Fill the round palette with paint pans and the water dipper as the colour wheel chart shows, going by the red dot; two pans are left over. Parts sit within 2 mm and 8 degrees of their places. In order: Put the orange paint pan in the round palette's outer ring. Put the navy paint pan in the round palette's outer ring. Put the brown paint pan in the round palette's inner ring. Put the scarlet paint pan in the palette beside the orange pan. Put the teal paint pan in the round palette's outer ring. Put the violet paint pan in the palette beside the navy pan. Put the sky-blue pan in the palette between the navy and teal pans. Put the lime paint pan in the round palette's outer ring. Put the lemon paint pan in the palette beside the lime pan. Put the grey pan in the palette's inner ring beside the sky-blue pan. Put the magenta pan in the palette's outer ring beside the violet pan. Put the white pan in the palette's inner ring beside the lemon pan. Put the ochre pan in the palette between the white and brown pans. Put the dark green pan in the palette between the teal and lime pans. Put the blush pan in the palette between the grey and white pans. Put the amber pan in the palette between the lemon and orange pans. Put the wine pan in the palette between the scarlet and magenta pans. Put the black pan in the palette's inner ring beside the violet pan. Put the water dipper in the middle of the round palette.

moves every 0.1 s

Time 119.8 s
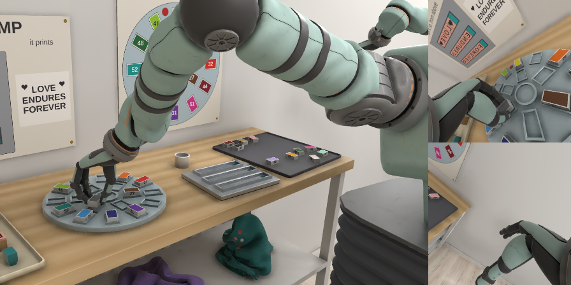C518 R608545574500600500444500583081t513490603i518589604m503590605e695510549 L450588433496600502598504482014t512474604i517448605m503447605e504499377

L499500498
L499502498
L500503499
L501502500
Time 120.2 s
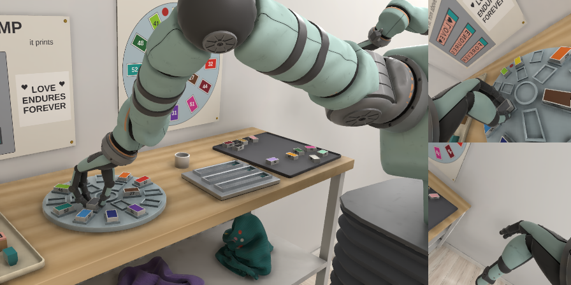C518 R608545574500600500444500583081t513490603i518589604m503590605e695510549 L449590433496600503598504483014t512474604i517448605m503447605e503500377

L501501500
hold
hold
L501498499
L501495499
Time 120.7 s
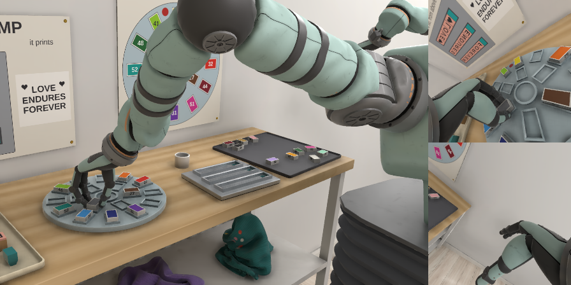C518 R608545574500600500444500583081t513490603i518589604m503590605e695510549 L450590433496600502598504483014t513474604i517448605m503447605e503500377

L501493500
L501493500
L501495499
hold
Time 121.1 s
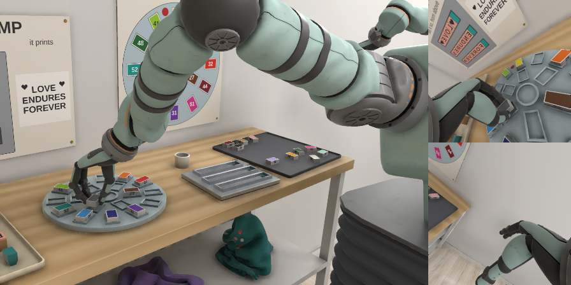C518 R608545574500600500444500583081t513490603i518589604m503590605e695510549 L449588433496600503598504483014t513474604i517448605m503447605e504499377

hold
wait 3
L501500500500501500500
L501501500
L501502499
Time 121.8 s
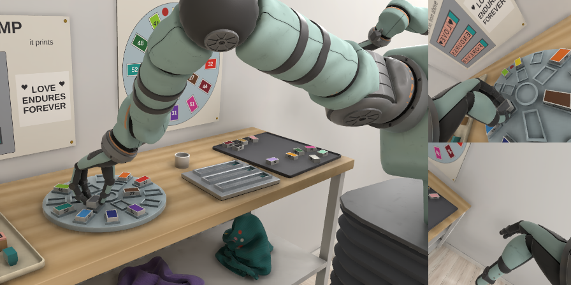C518 R608545574500600500444500583081t513490603i518589604m503590605e695510549 L449589433496600502598504482014t513474604i517448605m503447605e504499377

L501503499
L501503500
L501502500
L501501500
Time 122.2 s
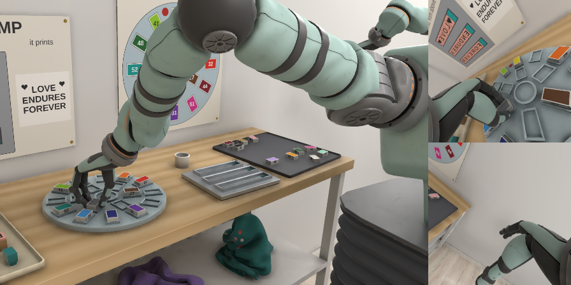C518 R608545574500600500444500583081t513490603i518589604m503590605e695510549 L450590433496600502598504482014t513474604i517448605m503447605e503500377

hold
hold
Lt501492498i500506499m500502500
L501500500t500499500i500501500m500500501
Lt500501500i500499500m500499500
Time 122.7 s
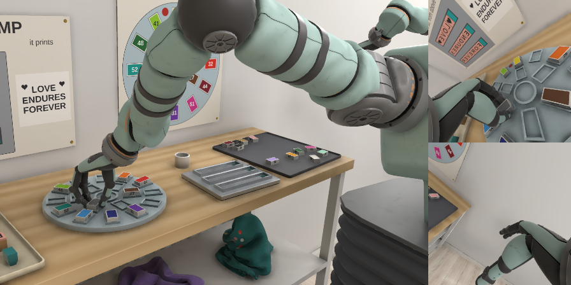C518 R608545574500600500444500583081t513490603i518589604m503590605e695510549 L450590433496600502598504482015t513475604i517447606m503447605e503500377

Lt500501500i500498500m500498500
Lt500501500i500498500m500497500
L501499500t500502500i500497500m500496501
L500496499t500503500m500495501
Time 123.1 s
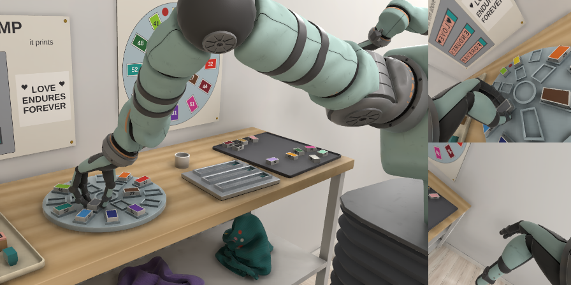C518 R608545574500600500444500583081t513490603i518589604m503590605e695510549 L450590433496600502598504482019t512477605i517445606m503446604e503500377

L500492499m500495501
L502487501i500499500m500498500
L504484502500501500500i500499500
L508485505500502500500
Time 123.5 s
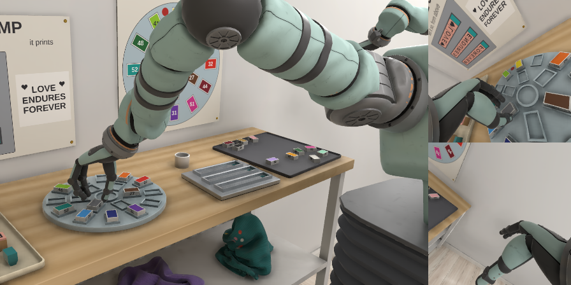C518 R607545574500600500444500583081t513490603i518589604m503590605e695510549 L450586433496600502598504482024t512479605i517443606m503442605e505498376

L512489510500503500500
L516494515500504500500
L520498518500505500500
L525499522500507500500
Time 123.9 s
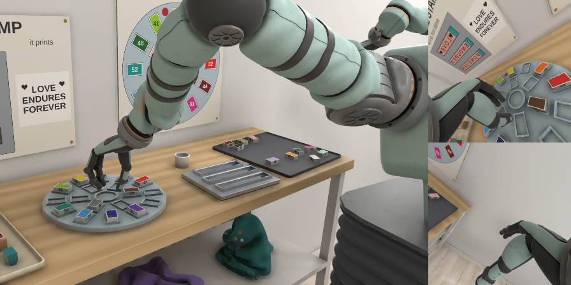C518 R608545574500600500444500583081t513490603i518589604m503590605e695510549 L457583439496600502597504476025t512479605i517442606m503442605e506497376

L529498527500508500500
L534498532500509500500
L539498536500510500500
L544499540500511500500
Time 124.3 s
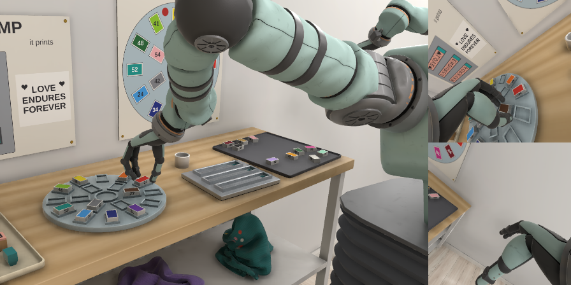C518 R608545574500600500444500583081t513490603i518589604m503590605e695510549 L472583453496600503593504463025t512479605i517442606m503442605e502500379

L545499541501512500500
L533499531501509499500
L520499518500506499500
L515499512500504500500
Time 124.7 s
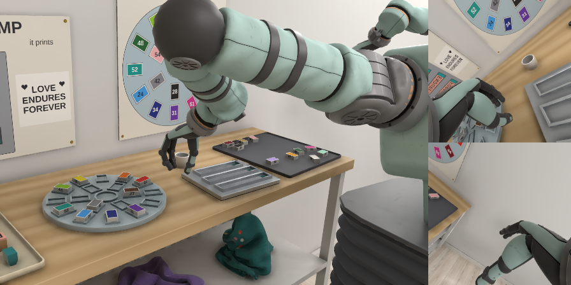C518 R608545575500600500444500583081t513490603i518589604m503590605e695510549 L488583466497600503587504450025t512479605i517442606m503442605e495507387

L514498512500503500500
L514499513500504500500
L514499513500504500500e491515511
L514499512500504500500e492526508
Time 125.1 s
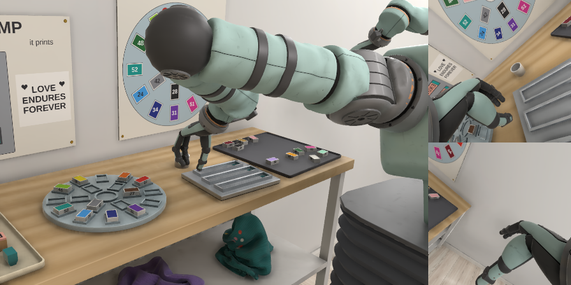C518 R608545574500600500444500583081t513490603i518589604m503590605e695510549 L494583472497600503584504445025t512479605i517442606m503442605e491511392

Re499501501 L519499516500505500500e490545508
L527499525501507500500e490575517
L532498530501508500500e494586530
L538499535500510500500e498569548
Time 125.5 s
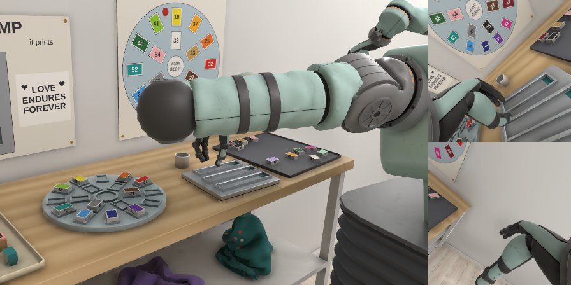C518 R608545574500600500444500583081t513490603i518589604m503590605e695510549 L505583482498600503578504437025t512479605i517442606m503442605e488540400

L547499544500512501500e500549566
L552497549501514501500e505535575
L553497550501514500500e511526575
L553498549500514500500e518519572
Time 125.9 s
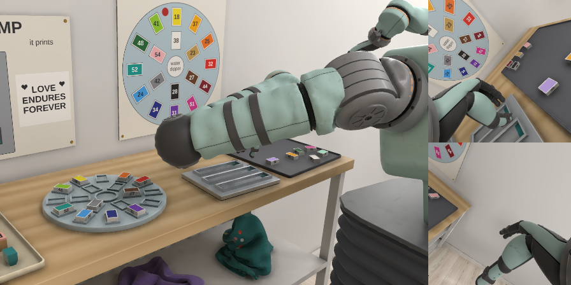C518 R608545574500600500444500583081t513490603i518589604m503590605e695510549 L528583502498600504564504423025t512479605i517442606m503442605e491557431

L552498548500514500500
L550498545501513500500
L547498542501513500500
L542498539501512500500
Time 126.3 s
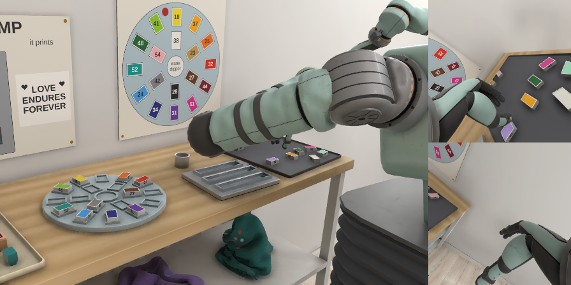C518 R608545575500600500444500583081t513490603i518589604m503590605e695510549 L551583522497600503547504412025t512479605i517442606m503442605e504561458

L538498535501510499500
L533498530501509499500
L527498526501508500500
L522498521501506500500
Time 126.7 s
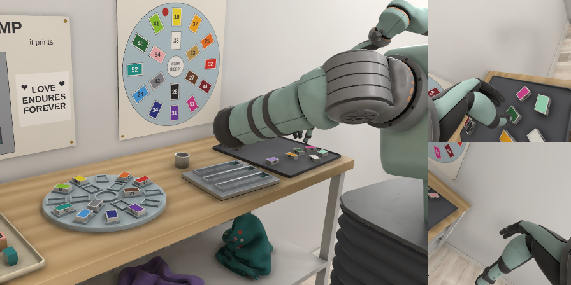C518 R608545575500600500444500583081t513490603i518589604m503590605e695510549 L567583536498600503534504406025t512479605i517442606m503442605e516560471

L518499517502505499500
L513502513502504499500
L508506508501503499500
L504507504
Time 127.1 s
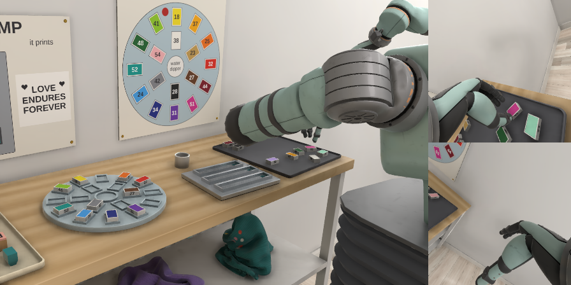C518 R608545575500600500444500583081t513490603i518589604m503590605e695510549 L574585542499600504528504404025t512479605i517442606m503442605e521560475

L502506501
L500503499
hold
L500499499
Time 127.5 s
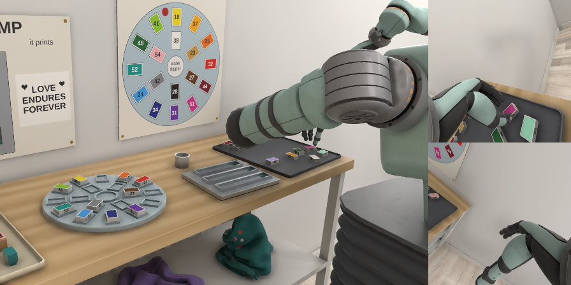C518 R608545575500600500444500583081t513490603i518589604m503590605e695510549 L574587542499600504528504404025t512479605i517442606m503442605e522561475

hold
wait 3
L499498497
hold
hold
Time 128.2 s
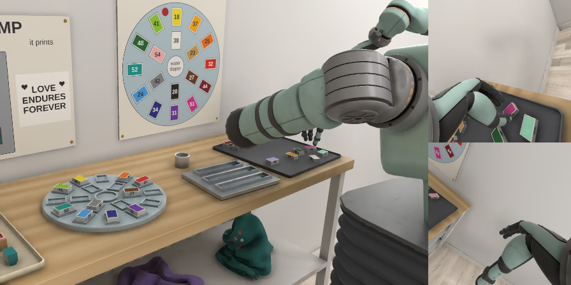C518 R608545575500600500444500583081t513490603i518589604m503590605e695510549 L574587542499600504528504404025t512479605i517442606m503442605e522562475

hold
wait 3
L499503499500501501500
L499508500
L499509500
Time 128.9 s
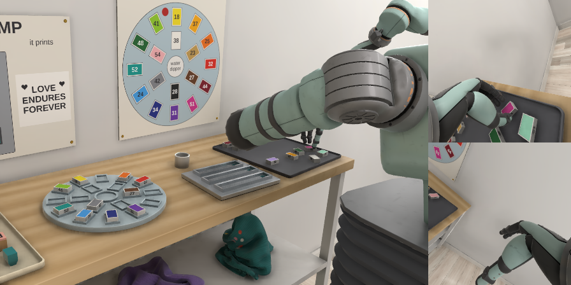C518 R608545575500600500444500583081t513490603i518589604m503590605e695510549 L574590542498600504527505404025t512479605i517442606m503442605e522562474

L500508499t500497500i500504500m500502500
L500505498t500494500i500506500m500504500
Li500506500m500504500
L500499499t500495500i500506500m500504501
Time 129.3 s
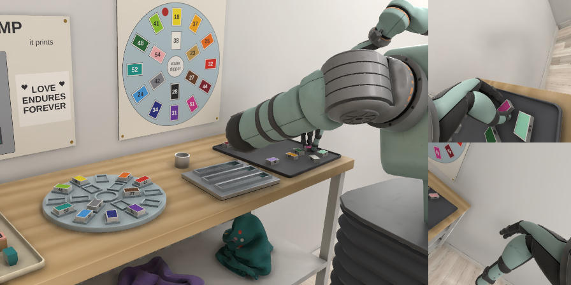C518 R608545575500600500444500583081t513490603i518589604m503590605e695510549 L574592542498600504527505404017t512475605i517447606m503445605e522564473

Lt500501500i500501500m500504501
Lm500505500
Lt501494498i500506498m500501499
Lt501486496i500510497m501502498
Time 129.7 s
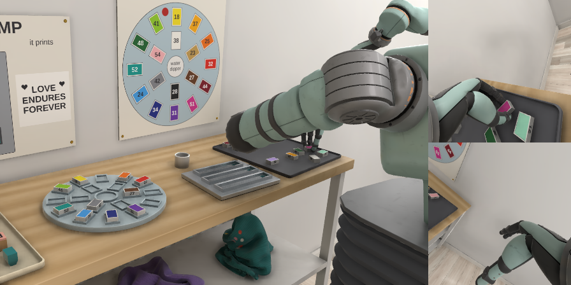C518 R608545575500600500444500583081t513490603i518589604m503590605e695510549 L574592542498600504527505404016t512476605i518448606m503447606e522564474

L500496498t502481494i500512496m501503498
L500491498t502481494i499513496m500505498
L499485498m500505498
L498480497
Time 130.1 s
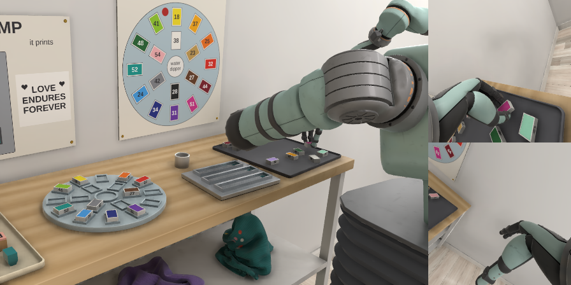C518 R608545575500600500444500583081t513490603i518589604m503590605e695510549 L573588542498600504527505404014t512475604i518449606m503447605e522562474

L495479494
L492481489500501500500
L487487484500502500500
L483493480500503500500
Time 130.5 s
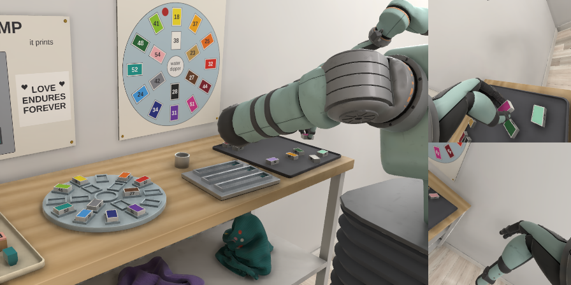C518 R608545575500600500444500583081t513490603i518589604m503590605e695510549 L569582537498600505525505403014t512475604i517449606m503447605e517560472

L478496474500503500500
L473498469500503500500
L469498464499504500500
L465499460499505500500
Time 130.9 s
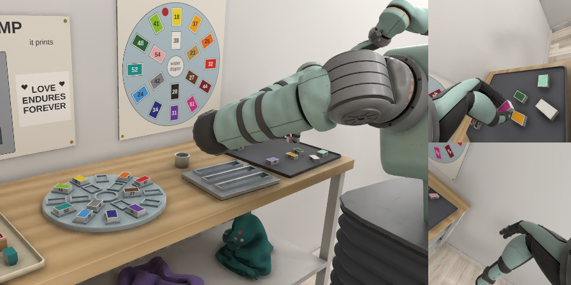C518 R608545575500600500444500583081t513490603i518589604m503590605e695510549 L556581524499600505519505402014t512475604i517449606m503447605e505561459

L460499455499506500500
L456499450499506500500
L454499448500506500500
L454500448500506500500
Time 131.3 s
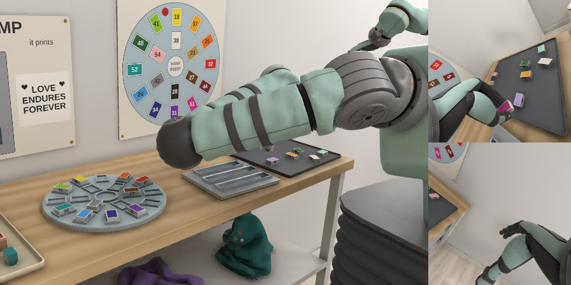C518 R608545574500600500444500583081t513490603i518589604m503590605e695510549 L535581503500600505510505401014t512475604i517449606m503447605e491557427

L454500448499506500500e495468411
L456499449499506500500
L462499457499505501500
L468499464499504501500
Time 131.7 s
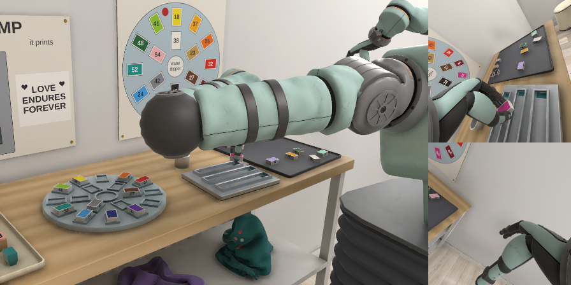C518 R608544574500600500444500583081t513490603i518589604m503590605e695510549 L516581483500600505501505400014t512475604i517449606m503447605e490538391

L470499467500504500500
L475499471500504500500e518453474
L479499475499503501500e515493477
L479499475499502500500t504482494i500513495e516522474
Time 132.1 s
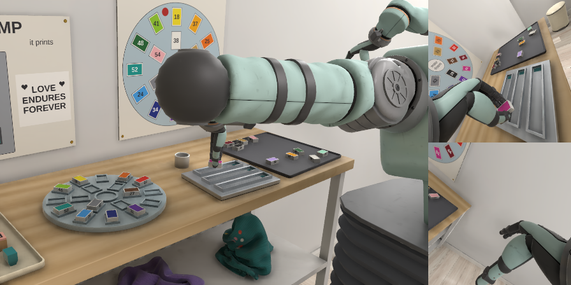C518 R608544575500600500444500583081t513490603i518589604m503590605e695510549 L505581472500600505495505400014t512475604i518449606m503447605e497522376

Re499500500 L478499473500503500500e517525474
L474500468500504500500e519525475
L467499461499504500500e521524477
L466499460499504500500
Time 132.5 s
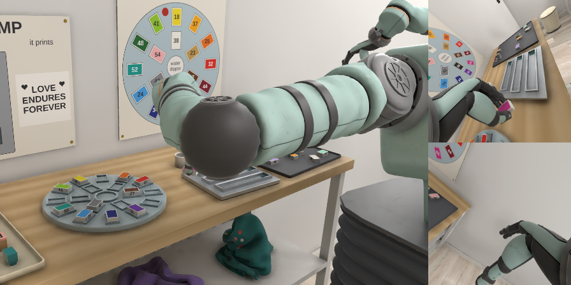C518 R608545574500600500444500583081t513490603i518589604m503590605e695510549 L491581457500600505489505401014t513475604i519449606m504447605e506533364

L469500463499504500500
L474500468499504500500
L478500472499504500500
L483502478
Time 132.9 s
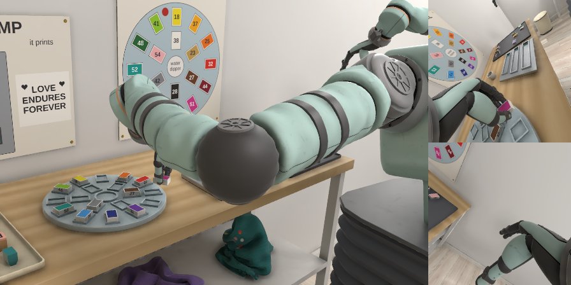C518 R608545574500600500444500583081t513490603i518589604m503590605e695510549 L479581445500600505484505402014t513475605i519449606m504447605e511538359

L488505483499502500500
L492509488
L496513494
L499512497
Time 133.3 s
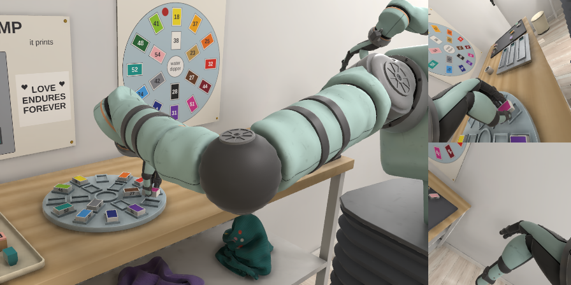C518 R607545574500600500444500583081t513490603i518589604m503590605e695510549 L475586441501600505482505402014t513475605i519449606m504447605e512541359

L500508499
L501504500
hold
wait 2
L501499499
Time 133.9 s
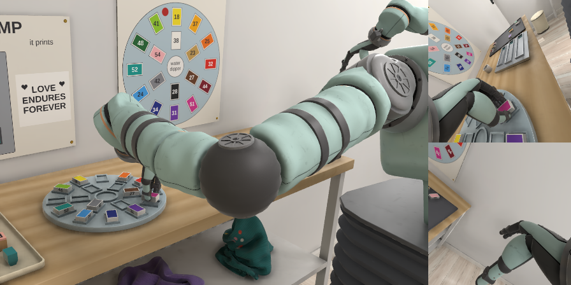C518 R608545574500600500444500583081t513490603i518589604m503590605e695510549 L475588441500600505482505402014t513475605i519449606m504447605e512543359

hold
hold
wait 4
L502498500
hold
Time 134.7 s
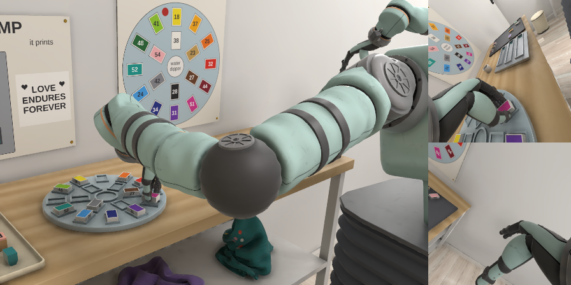C518 R608545574500600500444500583081t513490603i518589604m503590605e695510549 L475588441501600505482505402014t513475604i519449606m504447605e512543359

hold
L501499500
L502499501499498499500
L502500501499497498500
L501502500500498499500
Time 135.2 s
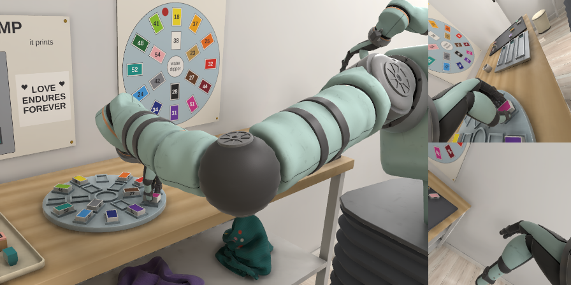C518 R608545574500600500444500583081t513490603i518589604m503590605e695510549 L475588441502600504485504401014t513475604i519449606m504447605e512542359

L501502499t504482494i498514494
L501502499
L501502500
hold
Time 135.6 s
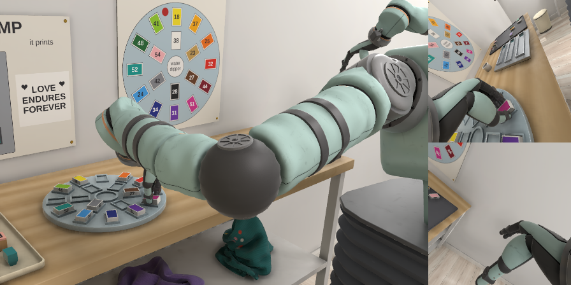C518 R608545574500600500444500583081t513490603i518589604m503590605e695510549 L475590441502600504485504401014t513475605i518450605m504448605e512543359

hold
Lt503486496i499510497m500503499
L501499499t501495499i500503499m500501500
Lt500501500i500499500m500499500
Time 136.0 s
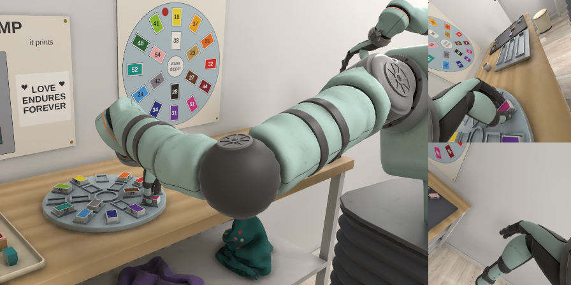C518 R608545574500600500444500583081t513490603i518589604m503590605e695510549 L475590441502600504485504401015t513475605i518449606m503447605e512543359

Lm500499500
Lt500502500i500499500m500498500
L502498500t500502500i500498500m500497500
L501495500t500504500i500496500m500496500
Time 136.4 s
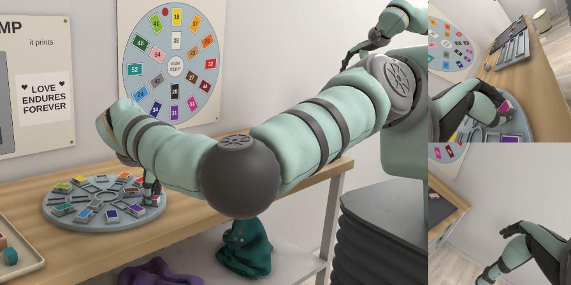C518 R608545574500600500444500583081t513490603i518589604m503590605e695510549 L475590441502600504485504401019t513478605i518447606m503445605e512543359

L501492500t501505500
L503488501t500502500i500496500
L505484503500501500500t500499500
L510486507500503500500
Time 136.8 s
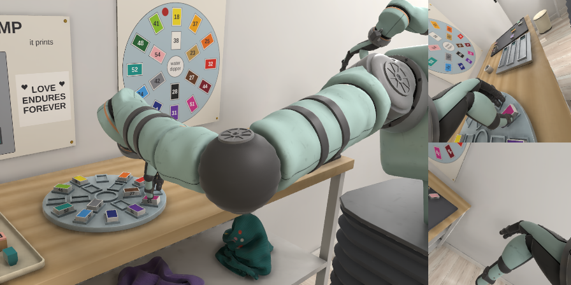C518 R608545574500600500444500583081t513490603i518589604m503590605e695510549 L476585442502600504485504401026t513481605i518442606m503442605e512541359

L516490513500505500500
L522494519500508500500
L527497524500510500500
L534498529500512500500
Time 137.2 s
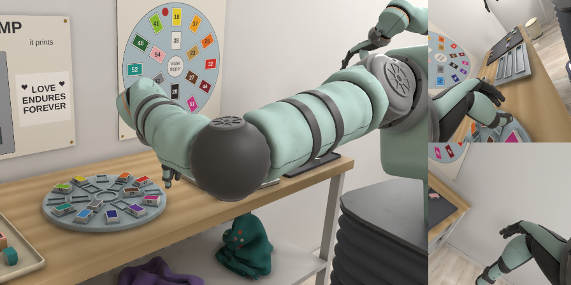C518 R608545574500600500444500583081t513490603i518589604m503590605e695510549 L486583450502600503473503404025t513480605i518442606m503442605e509538362

L541498535501514500500
L547499541501516500500
L551499545501517500500
L552498545501517499500e469498547
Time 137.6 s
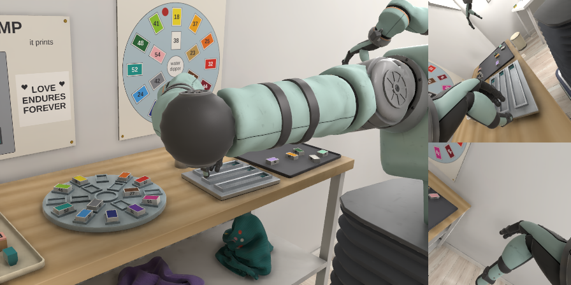C518 R608545574500600500444500583081t513490603i518589604m503590605e695510549 L506583467502600502452503413025t513479605i518442606m503442605e498532375

L552497545501518499500e472524552
L553497546502519500500e477543561
L554498547502519500500e484546573
L555498549501519499500
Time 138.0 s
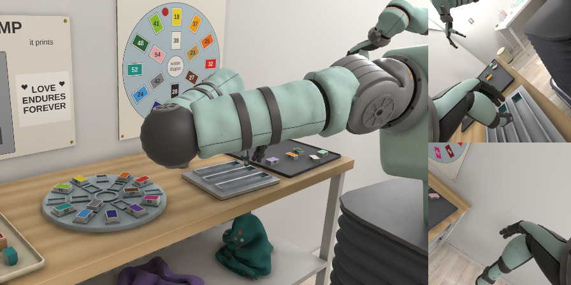C518 R607545574500600500444500583081t513490603i518589604m503590605e695510549 L530583486503600502429503429025t513479605i518442606m503442605e489547402

L555497549501518499500
L554497546502518500500
L551498543502517500500
L545498538501515500500e520513565
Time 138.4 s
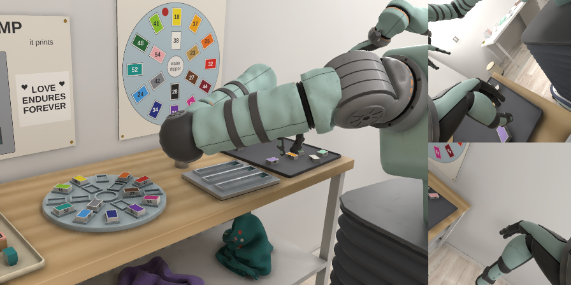C518 R608545575500600500444500583081t513490603i518589604m503590605e695510549 L554583506504600501413504451025t513479605i518442606m503442605e492556437

L539498533501513500500
L532499526501511500500
L526500521501509500500
L518503515501506499500
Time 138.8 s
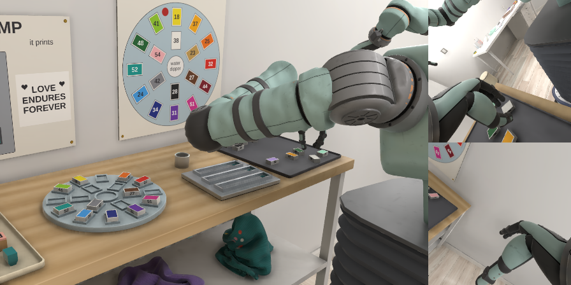C518 R608545575500600500444500583081t513490603i518589604m503590605e695510549 L569584518503600500406503467025t513479605i518442606m503442605e502558457

L511506509501504499500
L506507504
L502505501
L501502499501500500500
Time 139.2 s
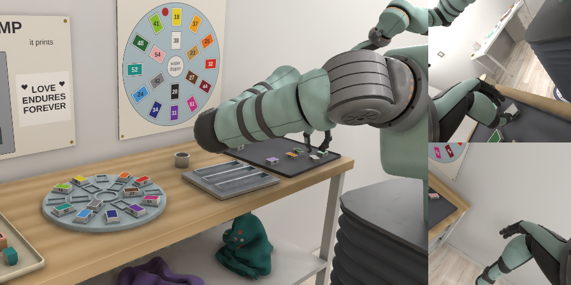C518 R608545575500600500444500583081t513490603i518589604m503590605e695510549 L572587521504600501404504471025t513479605i518442606m503442605e505560460

hold
hold
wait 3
L499499498
hold
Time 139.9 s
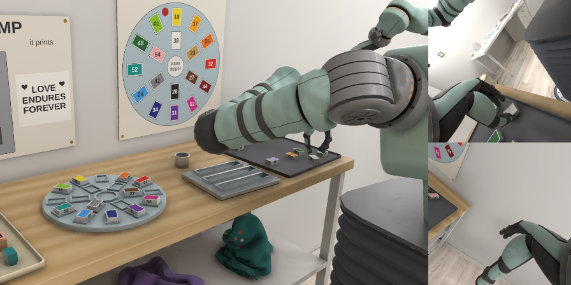C518 R608545575500600500444500583081t513490603i518589604m503590605e695510549 L572587521504600501404504471025t513479605i518442606m503442605e505560460

hold
hold
L499504499
L499509499
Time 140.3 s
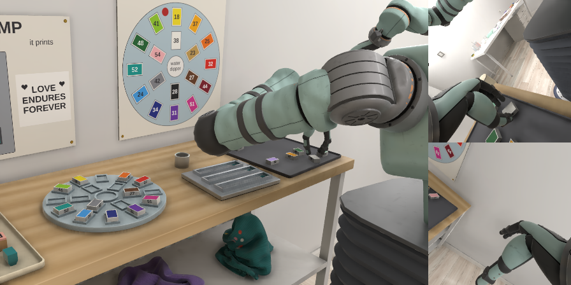C518 R608545575500600500444500583081t513490603i518589604m503590605e695510549 L572589521504600501404504471025t513479605i518442606m503442605e505561459

L500509498501499500500
L501507498t500496500i500504500m500503500
L500504499t500494500i500507500m500505500
L500501499t500494500m500505500
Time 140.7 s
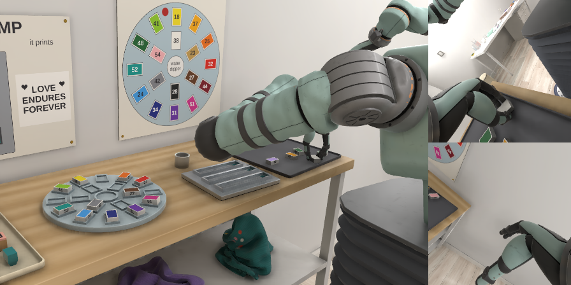C518 R608545575500600500444500583081t513490603i518589604m503590605e695510549 L572592521504600502405505470018t513476605i518446606m503445606e506564458

L500500499t500495500i500507500m500505500
Lt500498499i500503499m500501499
Lt500492498i499506498m500502499
Lt501485495i499509496m500504498
L500498499t502482494i499511496m500505498
